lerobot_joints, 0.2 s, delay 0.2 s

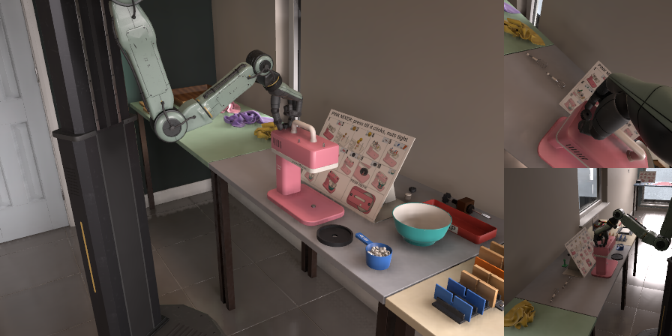R joints -53 6 117 9 -87 -13, 342 427 1070, 1 0 -100, 37 93 0, 15, tips 19 32 148, 21 79 150, 8 53 80, -13 50 71. Torso joints 833. Base. Camera 1037 -950 1549, -48 79 -39, 86 51 -3
{"j1.pos": -52.6, "j2.pos": 5.7, "j3.pos": 117.3, "j4.pos": 9.1, "j5.pos": -87.0, "j6.pos": -13.5, "grip.pos": 13, "thumb_x.pos": 18.9, "thumb_y.pos": 32.2, "thumb_z.pos": 148.2, "index_x.pos": 21.2, "index_y.pos": 79.2, "index_z.pos": 149.6, "middle_x.pos": 8.4, "middle_y.pos": 52.7, "middle_z.pos": 80.4, "ring_x.pos": -13.4, "ring_y.pos": 49.9, "ring_z.pos": 71.2, "t1.pos": 832.6, "forward.pos": 0.0, "left.pos": 0.0, "turn_left.pos": 0.0}

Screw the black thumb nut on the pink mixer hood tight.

{"j1.pos": -45.0, "j2.pos": 13.0, "j3.pos": 107.5, "j4.pos": 31.5, "j5.pos": -98.2, "j6.pos": -48.4, "grip.pos": 13, "thumb_x.pos": 19.5, "thumb_y.pos": 32.9, "thumb_z.pos": 148.2, "index_x.pos": 20.7, "index_y.pos": 80.0, "index_z.pos": 149.6, "middle_x.pos": 7.4, "middle_y.pos": 52.4, "middle_z.pos": 90.1, "ring_x.pos": -13.4, "ring_y.pos": 48.4, "ring_z.pos": 79.0, "t1.pos": 832.6, "forward.pos": 0.0, "left.pos": 0.0, "turn_left.pos": 0.0}
